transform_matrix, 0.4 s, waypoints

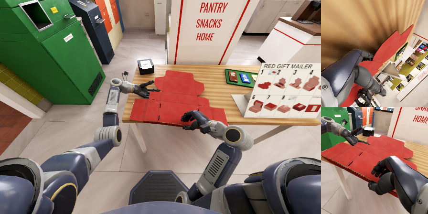R 374 -120 867, 13 52 -84, 99 3 16, 24, tips 15 27 124, 21 66 125, 4 66 125, -12 67 122, -28 68 109. L 621 29 889, -7 -95 31, -27 31 91, 96, tips 15 12 123, 21 -108 123, 4 -106 125, -13 -107 122, -28 -104 102. Base. Head 0 52. Camera 108 1 1344, 61 0 -79, 0 -100 0
right matrix: -0.111 0.986 0.125 0.374 0.851 0.029 0.524 -0.120 0.513 0.165 -0.842 0.867; gripper: 0.024; thumb: 0.015 0.027 0.124; index: 0.021 0.066 0.125; middle: 0.004 0.066 0.125; ring: -0.012 0.067 0.122; little: -0.028 0.068 0.109
left matrix: 0.959 -0.275 -0.066 0.621 0.025 0.314 -0.949 0.029 0.282 0.909 0.308 0.889; gripper: 0.096; thumb: 0.015 0.012 0.123; index: 0.021 -0.108 0.123; middle: 0.004 -0.106 0.125; ring: -0.013 -0.107 0.122; little: -0.028 -0.104 0.102
base: 0.000 0.000 0.000
head: -0.002 0.908

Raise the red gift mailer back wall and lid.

right matrix: -0.098 0.991 0.089 0.372 0.853 0.037 0.521 -0.143 0.513 0.127 -0.849 0.901; gripper: 0.033; thumb: 0.015 0.023 0.124; index: 0.021 0.070 0.125; middle: 0.004 0.070 0.125; ring: -0.012 0.071 0.122; little: -0.028 0.073 0.109
left matrix: 0.959 -0.275 -0.066 0.622 0.024 0.314 -0.949 0.028 0.282 0.909 0.308 0.889; index: 0.021 -0.112 0.121; middle: 0.004 -0.105 0.125; ring: -0.013 -0.106 0.122; little: -0.028 -0.104 0.103
head: -0.004 0.906
